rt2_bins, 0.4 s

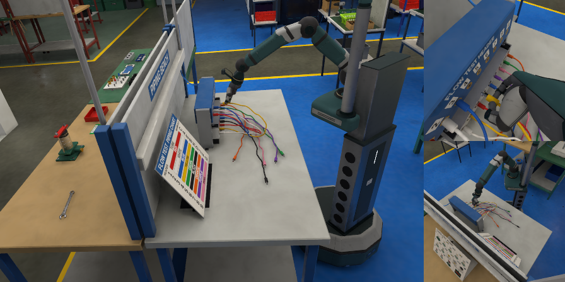R 446 517 168, -25 64 -73, 70 -40 -59, 2, tips 19 34 106, 18 57 108, 6 46 63. Base. Camera -842 1355 964, 72 -41 -55, -54 -84 -9

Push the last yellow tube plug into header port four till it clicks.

0 132 134 128 128 128 128 255 128 128 128 128 128 128 128 128 128 128 128 128
